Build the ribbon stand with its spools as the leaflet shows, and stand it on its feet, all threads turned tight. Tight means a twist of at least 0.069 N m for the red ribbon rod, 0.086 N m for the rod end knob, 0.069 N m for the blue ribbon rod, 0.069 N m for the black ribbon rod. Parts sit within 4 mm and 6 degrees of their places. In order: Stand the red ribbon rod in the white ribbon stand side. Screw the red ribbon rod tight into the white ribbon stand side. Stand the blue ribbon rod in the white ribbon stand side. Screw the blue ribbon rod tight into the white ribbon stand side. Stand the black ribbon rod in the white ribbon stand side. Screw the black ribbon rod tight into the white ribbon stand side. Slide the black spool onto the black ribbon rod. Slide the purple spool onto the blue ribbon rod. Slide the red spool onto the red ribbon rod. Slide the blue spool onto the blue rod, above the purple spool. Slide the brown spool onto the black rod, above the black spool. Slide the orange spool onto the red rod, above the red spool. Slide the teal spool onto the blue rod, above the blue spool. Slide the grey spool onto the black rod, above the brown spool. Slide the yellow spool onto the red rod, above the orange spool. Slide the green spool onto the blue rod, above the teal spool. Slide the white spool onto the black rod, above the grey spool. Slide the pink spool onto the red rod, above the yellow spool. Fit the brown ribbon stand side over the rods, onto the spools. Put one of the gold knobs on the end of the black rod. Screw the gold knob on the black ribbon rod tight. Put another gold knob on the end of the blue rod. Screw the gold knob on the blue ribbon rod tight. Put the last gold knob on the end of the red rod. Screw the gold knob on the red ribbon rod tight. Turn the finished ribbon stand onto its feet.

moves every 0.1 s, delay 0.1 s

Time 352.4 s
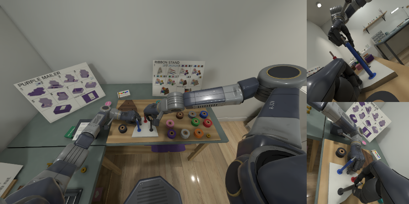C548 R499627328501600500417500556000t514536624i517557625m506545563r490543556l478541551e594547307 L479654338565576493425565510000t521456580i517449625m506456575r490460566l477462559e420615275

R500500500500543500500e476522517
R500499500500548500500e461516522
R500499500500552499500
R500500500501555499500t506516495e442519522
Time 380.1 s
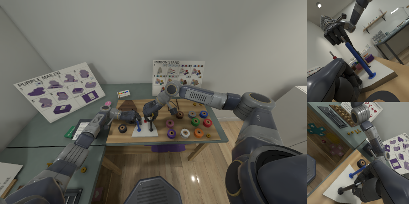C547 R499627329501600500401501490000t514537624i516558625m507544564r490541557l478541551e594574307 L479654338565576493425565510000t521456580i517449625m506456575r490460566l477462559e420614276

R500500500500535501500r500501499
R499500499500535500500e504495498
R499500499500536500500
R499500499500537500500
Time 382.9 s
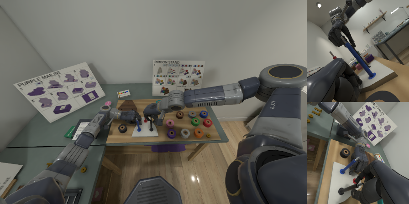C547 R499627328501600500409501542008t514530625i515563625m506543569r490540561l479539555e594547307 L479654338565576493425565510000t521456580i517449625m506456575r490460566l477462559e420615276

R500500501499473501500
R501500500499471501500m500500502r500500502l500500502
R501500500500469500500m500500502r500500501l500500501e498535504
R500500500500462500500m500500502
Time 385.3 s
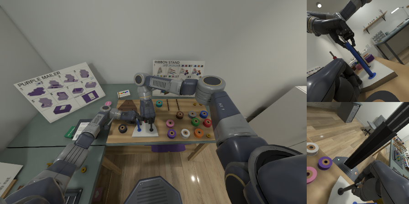C548 R499627328500600500521500402000t515536625i516559626m507543574r490540566l479539559e556565321 L479654338565576493425565510000t521456580i517449625m506456575r490460566l477462559e421615276

R501500500500501500500m500500497l501500497
R501500500500506500500t502517494m500500497r500500497l501501498
R501500500500524500500m500500497r500500497l501500498e520501498 Li501505498
R501500500501542500500m500500497l500500498
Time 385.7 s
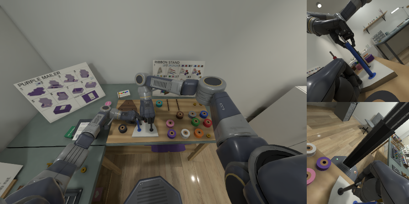C548 R499627328501600500512500401000t515537624i516558625m507544570r490540562l479540556e557566321 L479654338565576493425565510000t521456580i517449625m506456575r490460566l477462559e421615276

R501500500501551501500m500500497r500500497l500500498e548505491
R501500500500554501500
R501500500500555501500m500500497r500501497l500501498e553500482
R501500500500555501500
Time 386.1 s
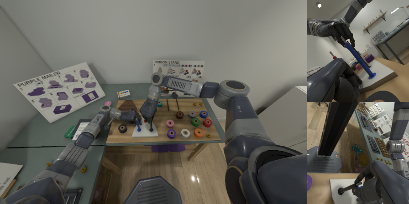C548 R499627328501600501439501421000t514537624i516558625m507544567r490540559l479540554e576567317 L479654338565576493425565510000t521456580i517449625m506456575r490460566l477462559e420615275

R501500500500554501500m500500497l500501498e544490478
R500500500500552501500r499501499
R500500499501543501500e520466487
R500500500501535501500m500501499l500501499e507458493
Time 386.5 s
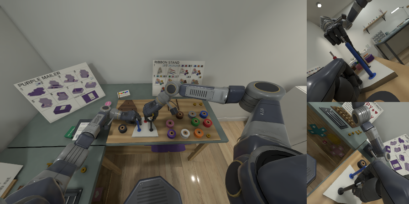C547 R499627328501600500401501488000t514537624i516558625m507544564r490541557l479541552e594563309 L479654338565576493425565510000t521456580i517449625m506456575r490460566l477462559e420615276

R500500500500531500500t504517494r500501499
R500500500500529500500
R500500499500526500500e488470500
R500500499500524500500e493489501 Li500504498
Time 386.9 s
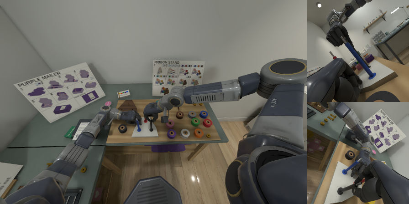C547 R499627328501600500406501533000t515537624i516558625m507545563r490542556l478542551e593543307 L479654338565576493425565510000t521456580i517449625m506456575r490460566l477462559e420615276

R500500499500524501500e493499503
R499500499500525501500
R499500499500531500500
R499500500500539500500e483524515
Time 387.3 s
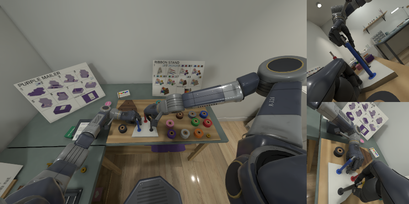C548 R499627328500600500424500565000t514537624i516558625m507545563r490542556l478542551e591542308 L479654338565576493425565510000t521456580i517450625m506456575r490460566l477462559e420615276

R499500501500546500500
R499500500500551500500e457519523
R499499500501554500500
R499500501501555499500e443520518
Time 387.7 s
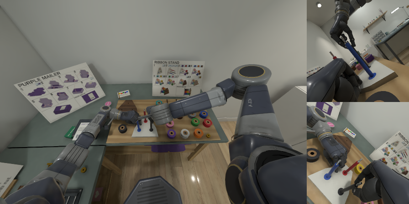C547 R499627328499600500485500599000t514536624i516558625m507545563r490542556l478542551e580552316 L479655338565576493425565510000t521456580i517450625m506456575r490460566l477462559e420615276

R499500500500545499500 Li500504498
R499499500500523499500 Li500503498
hold
R501500500499501499500t507518494r500501500
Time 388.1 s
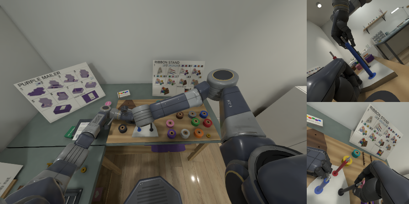C547 R499627328500600501535499594000t513536624i516558625m507545563r490542556l478542551e563558321 L479654338565576493425565510000t521456580i517449625m506456575r490460566l477462559e421615276

hold
hold
Rt503510497i501491497
R500500500500496500500t500501500i500499500
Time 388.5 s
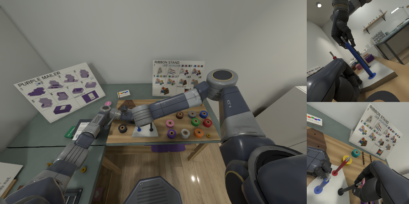C547 R499627328500600501535499594000t514536624i516558625m507545563r490543556l478542551e563558321 L479654338565576493425565510000t521456580i517449625m506456575r490460566l477462559e420615276

R500500501500477500500t500499500i500501500r500499500e521488496
R500500501499457499500t500498500i500502500
R502500500499448499500t501497499i500504499e551483483
R502500499499447500500i499504500
